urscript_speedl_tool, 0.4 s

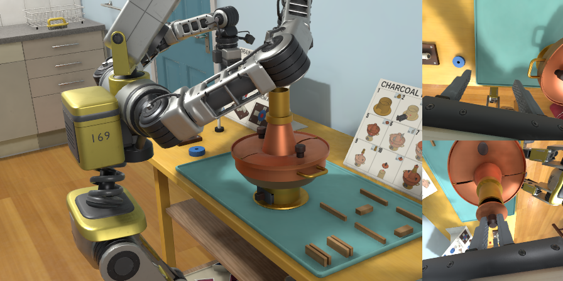R 156 349 1388, -19 94 28, -83 0 -56, 17. L 30 443 1651, 0 100 0, 33 0 -94, 79. Base. Camera 712, -2 35 94, 100 6 0

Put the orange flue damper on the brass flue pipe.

speedl(in_tool([0.012, 0.000, 0.031, 0.01, -0.02, 0.00]), a=5) # right
rq_move(255) # right
speedl(in_tool([0.000, 0.000, 0.000, 0.00, 0.00, 0.00]), a=5) # left
rq_move(73) # left
set_base([0.000, 0.000, 0.000])
